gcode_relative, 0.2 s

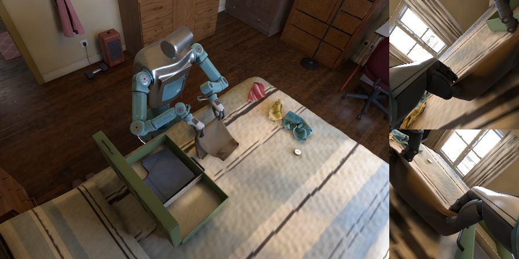R 587 -147 154, 24 6 -97, 94 22 25, 5, tips 16 32 125, 23 51 126, 4 53 125. L 575 46 155, 25 0 -97, -97 0 -25, 5, tips 16 -37 123, 22 -56 125, 4 -57 125. Base. Camera 1154 -902 1409, -39 48 -79, 71 70 7

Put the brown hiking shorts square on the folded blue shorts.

T1 G91 G1 X2.1 Y0.3 Z5.8 A0.2 B-0.1 C-0.4 S0.1
T2 G91 G1 X1.8 Y-0.1 Z5.9 A0.0 B0.0 C0.0 S0.0
T2 M100 (thumb) -0.1 -0.9 -0.7
